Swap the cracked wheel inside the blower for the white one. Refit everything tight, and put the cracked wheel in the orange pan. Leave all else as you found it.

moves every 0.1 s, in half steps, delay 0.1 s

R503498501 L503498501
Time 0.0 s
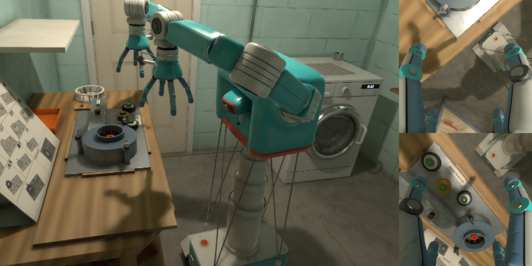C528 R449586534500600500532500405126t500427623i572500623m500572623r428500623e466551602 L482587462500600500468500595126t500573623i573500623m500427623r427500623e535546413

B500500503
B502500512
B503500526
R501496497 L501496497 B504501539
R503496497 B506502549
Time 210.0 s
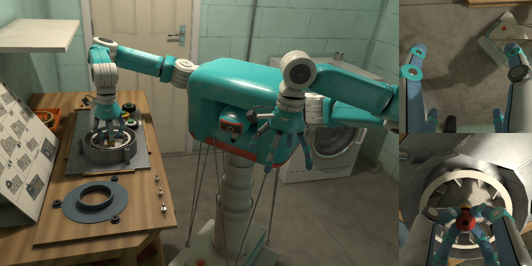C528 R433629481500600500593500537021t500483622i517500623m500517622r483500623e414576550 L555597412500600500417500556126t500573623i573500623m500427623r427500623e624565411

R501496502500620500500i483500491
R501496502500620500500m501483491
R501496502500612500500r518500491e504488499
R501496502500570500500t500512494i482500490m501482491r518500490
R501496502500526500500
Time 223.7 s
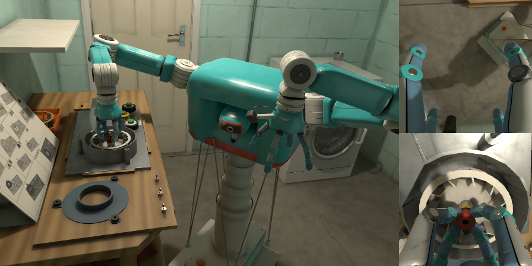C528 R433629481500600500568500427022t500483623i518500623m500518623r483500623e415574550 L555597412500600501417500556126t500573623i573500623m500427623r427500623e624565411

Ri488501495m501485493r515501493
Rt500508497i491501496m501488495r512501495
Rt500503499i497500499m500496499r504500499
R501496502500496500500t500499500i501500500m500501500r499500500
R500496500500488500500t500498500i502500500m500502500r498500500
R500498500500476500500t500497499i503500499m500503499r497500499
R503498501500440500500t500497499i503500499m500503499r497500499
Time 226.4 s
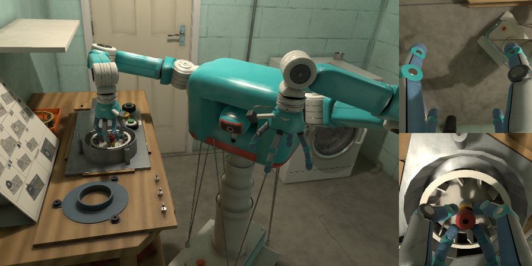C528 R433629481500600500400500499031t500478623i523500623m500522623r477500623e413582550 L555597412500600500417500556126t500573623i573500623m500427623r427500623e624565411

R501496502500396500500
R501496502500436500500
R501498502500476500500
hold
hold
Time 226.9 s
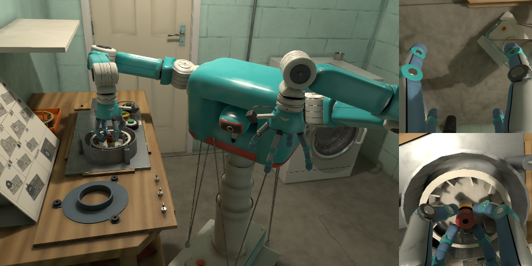C528 R433629481500600500425500434031t500478623i523500623m500522623r477500623e413583549 L555598412500600500417500556126t500573623i573500623m500427623r427500623e624565411

Rt500503500i496500500m500497500r504500500
R501498502500504500500t500504500i495500500m500496500
R500498500500512500500t500504500r505500500
R501498502500526500500t500504500i495500500m500496500r505500500
R501496502500562500500t500499500i499500500m500496500r501500500
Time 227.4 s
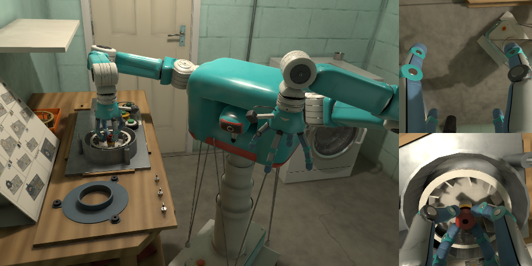C528 R433629481500600500421500439025t500481623i519500623m500520623r480500623e413583549 L555597412500600500417500556126t500573623i573500623m500427623r427500623e624565411

R501498502500598500500t500504498i492500497m500493497r507500497
R501498502500614500500t500513493i479500488m500480489r520500489
R501498502500618500500t500521488i470500480m500472481r529500481e503488501
R501496502500618500500t500516491i476500485m500477486r523500486
R503496501500620500500m500479488
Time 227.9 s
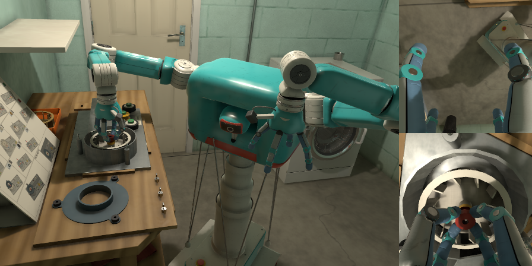C528 R433629481500600500404500527021t500483622i517500622m500517622r483500622e413582549 L555598412500600500417500556126t500573623i573500623m500427623r427500623e624565411

R501496502500620500500t500515492i477500487r522500487
R501494502500618500500
R501496502500618500500e503488501
R501496502498618501500
R503496501500620500500
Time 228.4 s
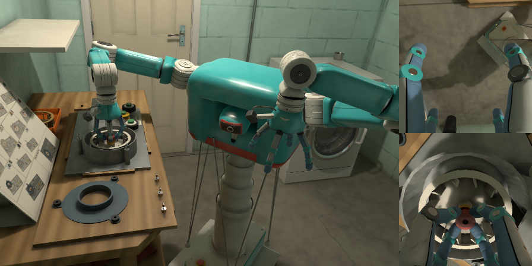C528 R433629481500600501470500596021t500483622i517500622m500517622r483500622e413580550 L555597412500600500417500556126t500573623i573500623m500427623r427500623e624565411

R501496502500620500500
R501496502500618500500
R501496502500618500500e504486499
R500496500500618500500
R501496502500620500500t500516491i475500485m500477486r524500486
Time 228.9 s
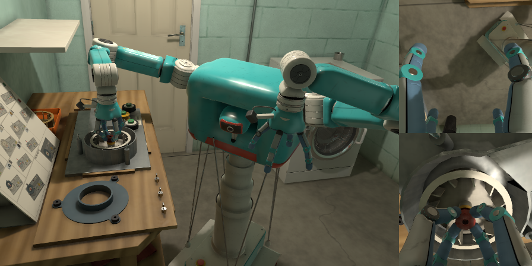C528 R433629481500600500572500569021t500483622i517500622m500517622r483500622e414577550 L555597412500600500417500556126t500573623i573500623m500427623r427500623e624565411

R501496502500622500500t500518490i472500482m500474483r527500483
R500496500500612500500t500521488i469500479m500470480r530500480
R502496499500570500500t500521487i469500478m500470479r531500478
hold
Rr530500479
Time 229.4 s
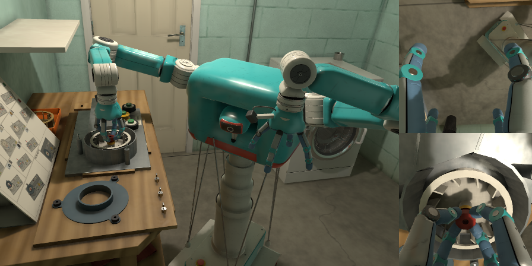C528 R433629481500600500598500480020t500484622i516500622m500517622r483500622e414576550 L555597412500600500417500556126t500573623i573500623m500427623r427500623e624565411

hold
R501496502500504500500t500516492i475500485m500476486r524500486
Rt500506497i491500496m500491496r509500496
Rt500499500i501500500m500501500r499500500
Rt500498500i502500500m500502500r498500500
Rt500497500i503500500m500503500r497500500
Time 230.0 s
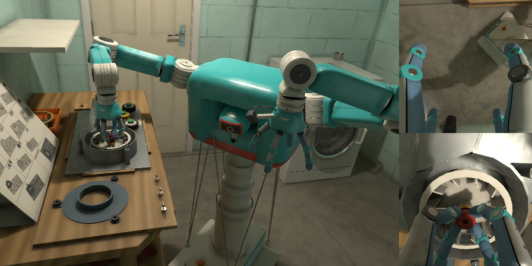C528 R433629481500600500598500480022t500482622i517500623m500518622r482500623e414576550 L555597412500600500417500556126t500573623i573500623m500427623r427500623e624565411

Rt500496500i503500500m500503500r497500500
Rt500487500i514500500m500513500r486500500
Rt500479501i521500500m500521501r479500500
Rt500473501i527500500m500527501r473500500
Rt500472500i529500500m500529500r471500500
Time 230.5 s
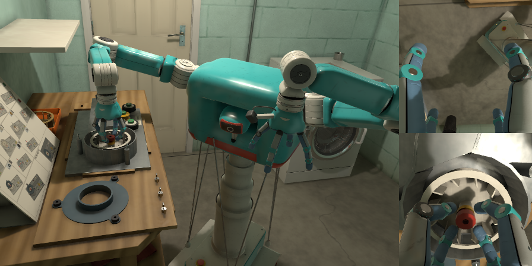C528 R433629481500600501598500478045t500470623i529500623m500529623r471500623e414576550 L555597412500600500417500556126t500573623i573500623m500427623r427500623e624565411

Rt500478500i524500500m500524500r476500500
hold
Rt500493500
R500498500t500492499i508500499m500508499r493500499
Rt500490499i509500499m500509499r492500499
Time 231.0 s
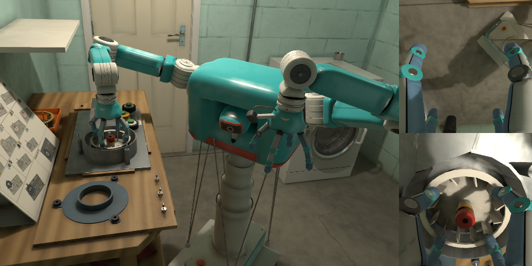C528 R433629481500600500598500478095t500446624i554500624m500554624r445500624e414576550 L555597412500600500417500556126t500573623i573500623m500427623r427500623e624565411

Rt500489498i510500498m500511498r491500499
Rt500495499i510500498m500511498r490500499
Rt500501500i511500498m500503499r489500498
Rt500503501i512500498m500498501r488500498
Ri513500498m500496501r486500498
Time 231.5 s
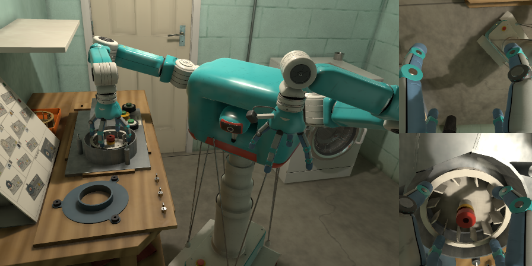C528 R433628481500600500598500478114t500437623i555500624m500564622r445500624e414575550 L555597412500600500417500556126t500573623i573500623m500427623r427500623e624565411

Rt500502500i514500497r485500497
Ri515500497r484500497
R501496502i516500497r483500497
R501476502i517500496r482500496
R501452496i508500498r491500497
R504438474500496500500i495500501r505500501
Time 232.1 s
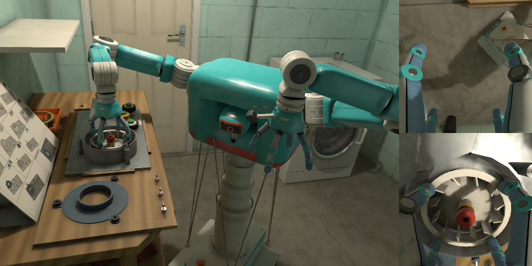C528 R433627481500600501598500478108t500440623i568500622m500561623r432500622e415575550 L555598412500600501417500556126t500573623i573500623m500427623r427500623e624565411

R507440448500494500500i491500502r509500502e515476447
R507460422500492500500r508500502
R507482408500492500500r505500501
R508496405500492500500
R508500405498492501500
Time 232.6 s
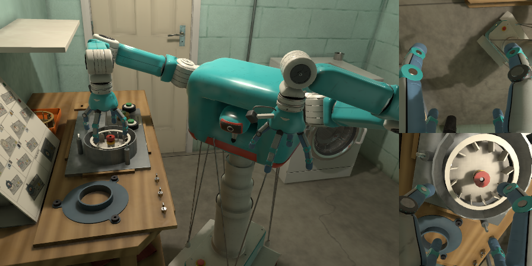C528 R434615468500600500599500483108t500439623i562500623m500561623r437500623e419571534 L555597412500600500417500556126t500573623i573500623m500427623r427500623e624565411

R507500403499492503500r501500500
R508504405499492503500
R507518408498492501500
R506534414498492501500
R505548423498494501500
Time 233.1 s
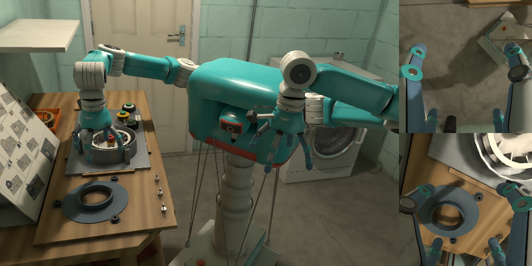C528 R435617439501600501600500491108t500440623i561500623m500561623r439500623e431574509 L555597412500600500417500556126t500573623i573500623m500427623r427500623e624565411

R506556431499494503500
R503554444499494503500
R503542461498494501500
R500522481
hold
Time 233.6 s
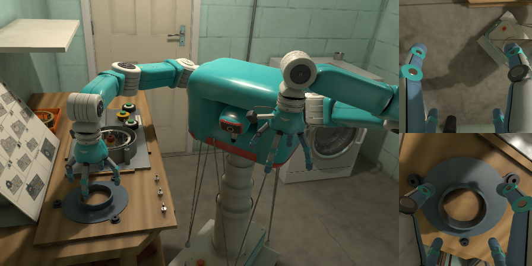C528 R436631421500600500600500497108t500440623i561500623m500561623r439500623e447583492 L555598412500600500417500556126t500573623i573500623m500427623r427500623e624565411

R500498500
hold
hold
R503514501
R504534501
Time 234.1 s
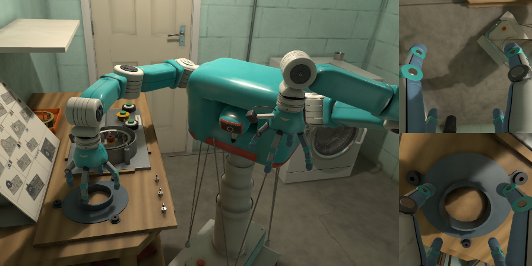C528 R436633420500600500600500498108t500440623i561500623m500561623r439500623e448584492 L555597412500600500417500556126t500573623i573500623m500427623r427500623e624565411

R504542501
R503536501
R503520501
hold
hold
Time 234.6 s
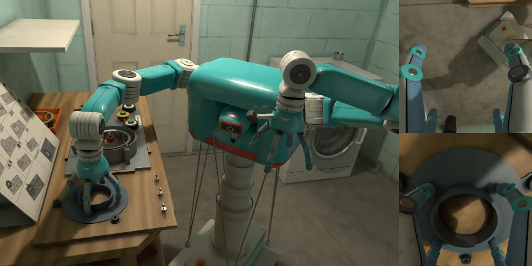C528 R437642420500600500600500498108t500440623i561500623m500561623r439500623e446589492 L555597412500600501417500556126t500573623i573500623m500427623r427500623e624565411

hold
Rt500508500i491500500m500492500r509500500
Rt500512500i487500500m500488500r512500500
Ri487500500m500488500r512500500
Rt500507500i488500500m500488500r512500500
Rt500496500i496500500m500497500r504500500
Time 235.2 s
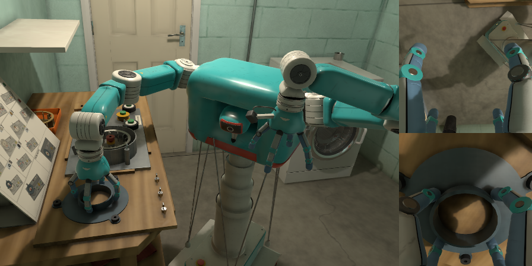C528 R437642420500600500600500498089t500449623i551500623m500551623r449500623e446589492 L555597412500600500417500556126t500573623i573500623m500427623r427500623e624565411

Rt500503501i486500500m500487500r514500500
Rt500511500i476500497m500478497r523500497
Rt500515500i472500496m500473496r528500496
R499492503
R501482502
